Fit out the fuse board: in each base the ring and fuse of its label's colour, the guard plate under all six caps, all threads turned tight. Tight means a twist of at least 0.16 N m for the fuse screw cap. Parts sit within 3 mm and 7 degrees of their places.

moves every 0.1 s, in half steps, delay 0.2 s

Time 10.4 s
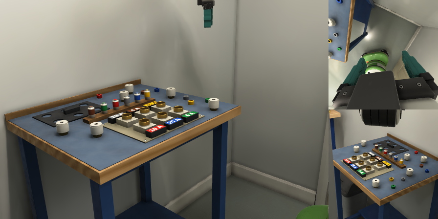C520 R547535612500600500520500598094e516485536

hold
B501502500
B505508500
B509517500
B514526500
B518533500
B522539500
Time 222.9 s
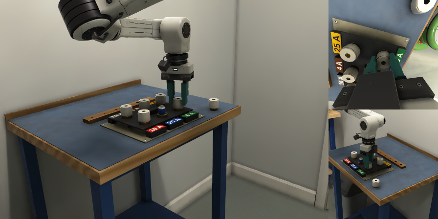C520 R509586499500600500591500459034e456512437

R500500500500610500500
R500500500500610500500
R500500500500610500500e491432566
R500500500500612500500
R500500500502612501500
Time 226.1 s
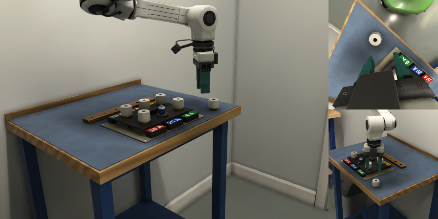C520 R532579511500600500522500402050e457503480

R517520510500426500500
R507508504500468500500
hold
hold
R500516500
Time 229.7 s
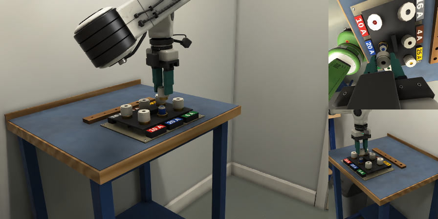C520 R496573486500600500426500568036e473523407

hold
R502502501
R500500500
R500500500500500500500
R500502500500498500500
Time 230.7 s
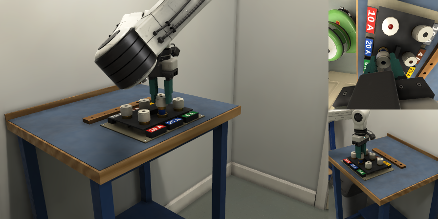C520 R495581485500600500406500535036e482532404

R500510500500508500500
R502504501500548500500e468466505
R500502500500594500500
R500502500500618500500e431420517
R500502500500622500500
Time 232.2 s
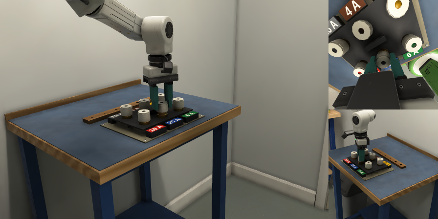C520 R495584485500600500594499533035e453489424

R498502499501622503500e488434580
R500502500501622503500
R500502500499622502500
R500502500499622502500e504442596
R500502500500622500500
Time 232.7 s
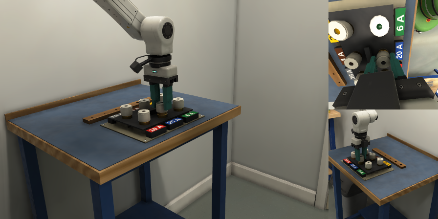C520 R495584485500600500571500429035e449471444

R500500500500622500500
R500500500502622501500e511472554
R500500500502622501500e505494516
R500500500502622501500e500502500
R500500500500622500500e499504497
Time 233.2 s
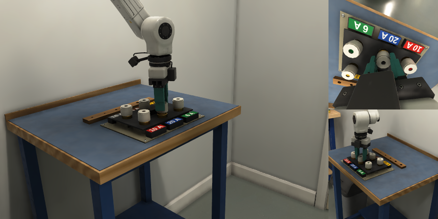C520 R495585485500600500468500405035e452458466

R500500500500622500500e499504497
R500500500502614501510e499502497
R500500500500572500508e500502500
R500500500500528500500
hold
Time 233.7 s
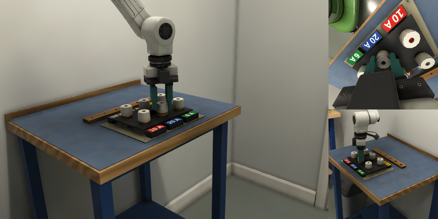C520 R495585485500600500402500481035e452458466

R502500501500492500500
R500500500500450500500
R498500499500404500500
R501500498500380500500
R500498500500378500500
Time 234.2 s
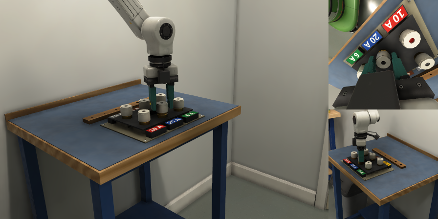C520 R495585485500600500407500463043e451460463

R500498500500378500500
R500500500500378500500
R502502501500378500500
R500500500500378500500e517566429
R500500500500378500500
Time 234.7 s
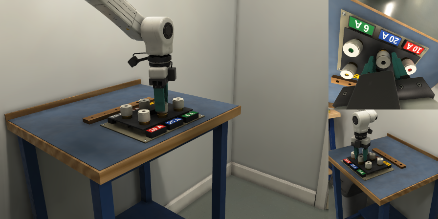C520 R495585485501600500504500400043e450480433

R500500500499378502500
R500500500499378502500
R500500500500378500500
R500500500500378500500e539572451
R502500501500378500500
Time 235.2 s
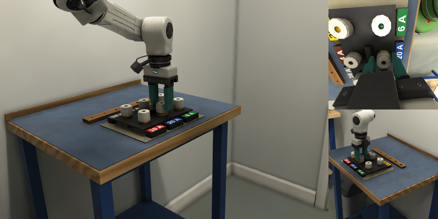C520 R495585485500600500587500450043e456495420

R502500501500378500500
R500500500500378500500
R500500500500378500500e556576474
R502500501500378500500
R500498500500378500500
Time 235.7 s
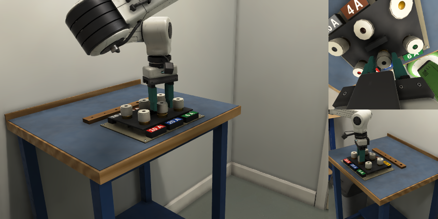C520 R495585485500600500583500556043e468515407

R500498500500378500500
R500500500498378499500
R500500500498380499500
R500500500500380500500e578568509
R500500500499386502482
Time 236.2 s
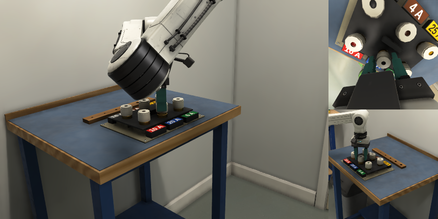C520 R495585485500600500485500599043e487536403

R500500500499428502500
R502500501500472500500
hold
hold
hold
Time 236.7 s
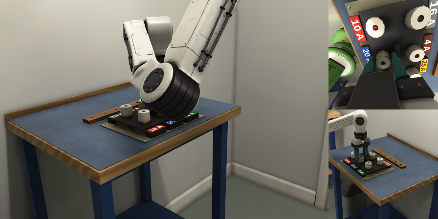C520 R495585485500600500428500569043e502549406

hold
hold
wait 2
R500500500500548500500
R500500500500596500500
R500500500499616502500
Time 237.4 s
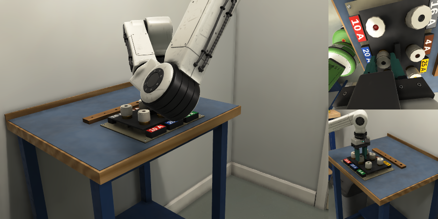C520 R495585485500600500428500569036e502549406

R500500500499616502500
R500500500500616500500
R500500500500616500500e423420507
R500500500500616500500
R500500500500616500500
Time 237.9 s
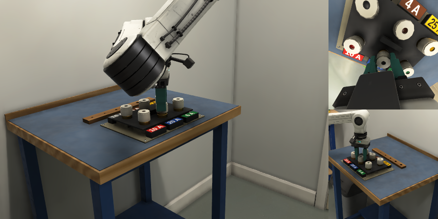C520 R495585485500600500527500596036e479528404

R500500500500616500500
R500500500502616501500e443420528
R500500500502616501500
R500500500500616500500
R500500500500616500500
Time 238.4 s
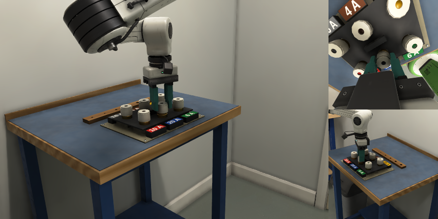C520 R495585485500600500594500534036e466512409

R500500500500616500500
R500500500499616502500e463430557
R500500500502616501500
R500500500500616500500
R500500500499616502500e475432569
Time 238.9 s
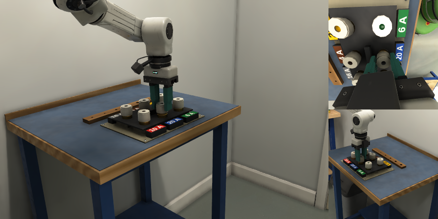C520 R495585485500600500575500434036e455493422

R500500500502616501500
R500500500502616501500
R500500500502616501500
R500500500502616501500
R500500500502616501500
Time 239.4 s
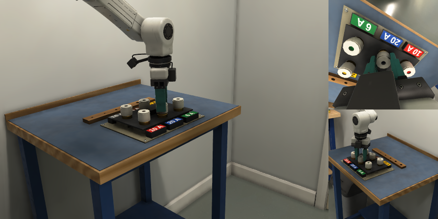C520 R495585485501600500469500405036e449472443

R500500500502608501510
R500500500500568500507
hold
hold
hold
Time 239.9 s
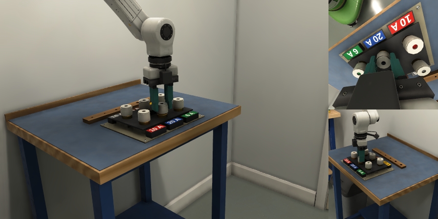C520 R495585485500600500409500458036e450462459

hold
R500500500500492500500
R500500500500450500500
R500500500500406500500
R500500500500382500500e498558414
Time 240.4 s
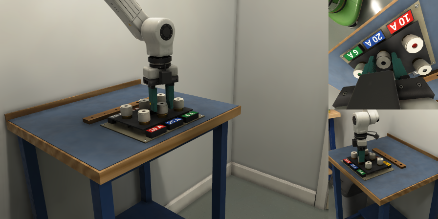C520 R495585485500600500410500457043e450463459

R500498500500378500500
R500498500500378500500
R500498500499378502500
R500502500499378502500
R500500500500378500500e523568435
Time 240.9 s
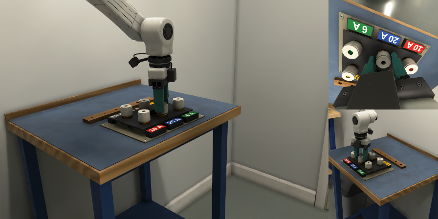C520 R495585485501600500487500401043e450477437

R500500500500378500500
R500500500500378500500
R500500500500378500500
R500500500500378500500
R502500501500378500500
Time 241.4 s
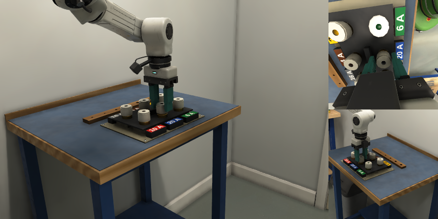C520 R495585485500600500584500445043e456496419

R502500501500378500500e547574464
R500500500500378500500
R500500500499378502500
R500500500498378499500
R502500501500378500500
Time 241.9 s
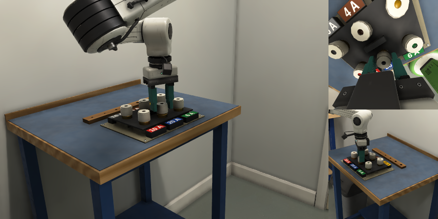C520 R495585485500600501586499552043e469516407

R500500500500378500500
R500500500500378500500
R500500500500378500500e579570503
R502500501500378500500
R500500500498378499500
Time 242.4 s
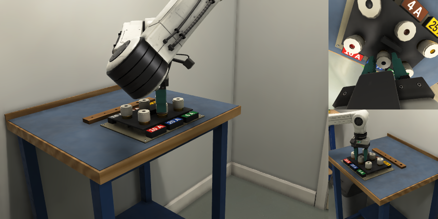C520 R495585485500600501480500598043e493542403

R500500500498378499500
R500498500499378502500e562544525
R502498501499386502482e525518512
R500500500500428500500e503504502
hold
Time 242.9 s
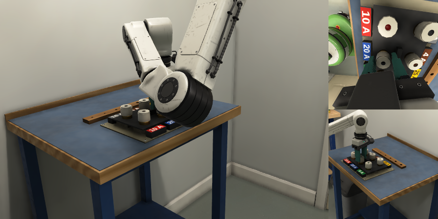C520 R495585485500600500406500535043e509554408

R500500500500496500500
hold
hold
hold
hold
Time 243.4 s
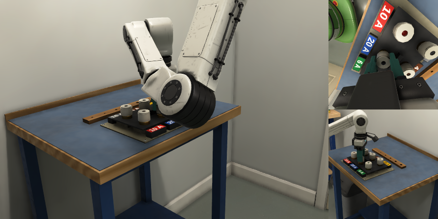C520 R496585485500600500400500503034e510555408

R498500499500548500500
R498500499500598500500
R498500499499620502500e409432474
R498500499499622502500
R498500499499622502500
R498500499499622502500
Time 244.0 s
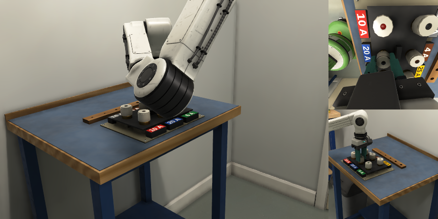C520 R496585485500600500423500564034e498547405

R498500499499622502500e418418503
R500500500502622501500
R500500500502620501500
R500500500501622503500e431418526
R500500500501622503500
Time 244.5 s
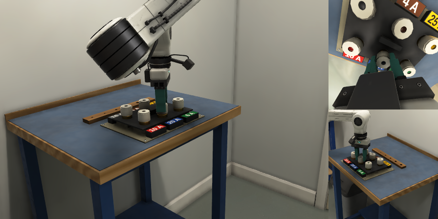C520 R496586485501600500522500598034e477527404

R500500500502622501500
R500500500500620500500
R500500500500620500500e450420545
R500500500500620500500
R500500500500620500500
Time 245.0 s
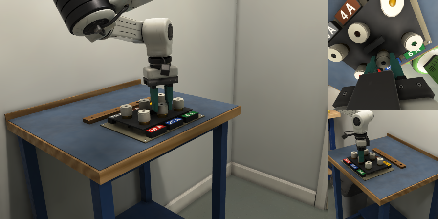C520 R495586485500600500597500524034e462506413

R500500500500620500500e467428559
R500500500500620500500
R500500500500620500500
R500500500500620500500e481430576
R500500500500620500500
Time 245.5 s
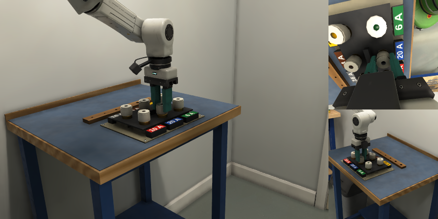C520 R495586485500600500566500425034e452487428

R500500500500620500500
R500500500500620500500
R500500500500620500500e504442591
R500500500500620500500
R500500500500612500510
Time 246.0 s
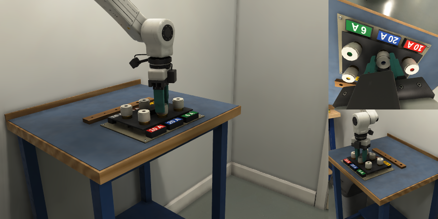C520 R495586485500600500453500412034e449466453

R500500500500572500500
hold
hold
hold
hold
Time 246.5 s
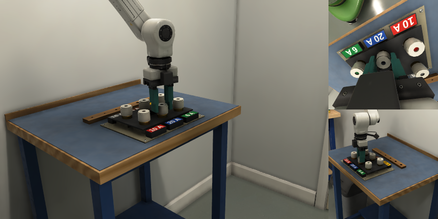C520 R495586485500600500414500448044e452460466

R500500500500492500500e496510482
R500500500500456500500e484550409
R501500498500418500500e484594344
R499498497500396500500e496596351
R500498500502392501500
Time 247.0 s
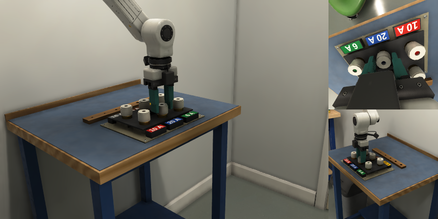C520 R495586485500600499427500431044e450464458

R501500503502392501500
R502502501500394500500
R500500500500394500500
R500500500500394500500
R500500500500392500500e525560450
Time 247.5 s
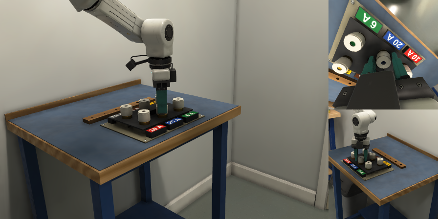C520 R495586485500600500517500401044e451485429

R500500500500392500500
R500498500500392500500
R500498500500394500500
R502500501498394499500
R500500500498392499500
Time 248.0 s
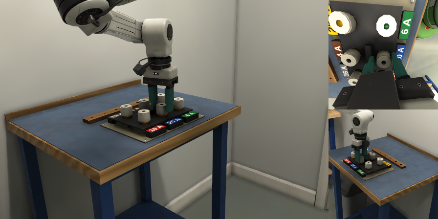C520 R495586485500600501595500469044e461505413

R500500500499392502500
R500500500499400502482
R500500500500436500500
hold
hold
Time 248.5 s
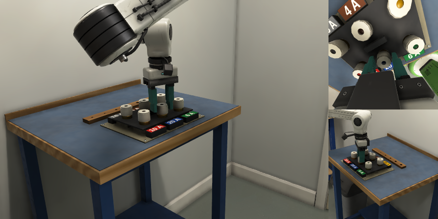C520 R495586485500600500587500549044e472520406

R502500501
hold
hold
hold
hold
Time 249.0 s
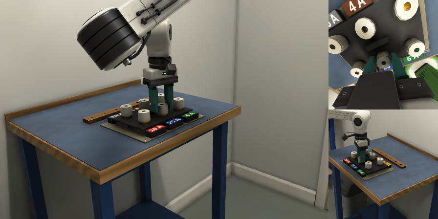C520 R495586485500600500585500553037e473522405

hold
R500500500500506500500
R500500500500542500500
R500500500500582500500e453442522
R500500500500600500500
